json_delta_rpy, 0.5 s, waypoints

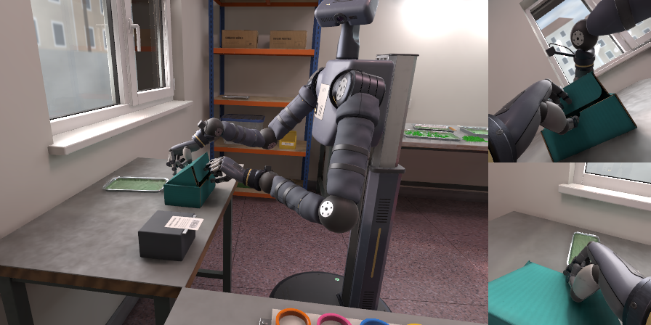R 632 19 84, 15 48 -86, 99 -14 9, 0, tips 21 44 80, 18 45 124, 6 43 74, -10 40 66, -23 39 59. L 498 44 90, 82 -28 -49, -49 7 -87, 18, tips 15 -25 124, 15 -71 125, 6 -43 74, -10 -40 66, -22 -39 60. Base. Camera 368 1098 467, 1 -95 -30, -100 -2 2

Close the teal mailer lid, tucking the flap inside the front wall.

{"right": {"position": {"x": -0.5, "y": -0.9, "z": -4.5}, "rotation": {"roll": -2.0, "pitch": -13.4, "yaw": 0.0}, "thumb": {"thumb_x": 0.2, "thumb_y": 0.2, "thumb_z": -0.5}, "index": {"index_x": -0.9, "index_y": 2.9, "index_z": 0.8}, "middle": {"middle_x": -0.1, "middle_y": -0.7, "middle_z": 0.2}, "ring": {"ring_x": -0.1, "ring_y": 0.1, "ring_z": -0.4}, "little": {"little_x": 0.0, "little_y": 0.0, "little_z": -0.1}}, "left": {"position": {"x": -4.1, "y": 0.0, "z": -16.7}, "rotation": {"roll": 0.2, "pitch": 0.3, "yaw": 0.1}, "thumb": {"thumb_x": -0.1, "thumb_y": -0.1, "thumb_z": 0.0}, "index": {"index_x": -0.1, "index_y": 1.2, "index_z": 0.0}, "middle": {"middle_x": -0.1, "middle_y": -0.2, "middle_z": 0.3}, "ring": {"ring_x": 0.0, "ring_y": 0.1, "ring_z": -0.1}, "little": {"little_x": 0.2, "little_y": -0.2, "little_z": 0.2}}, "base": {"forward": 0.1, "left": 0.0, "turn_left": 0.0}}
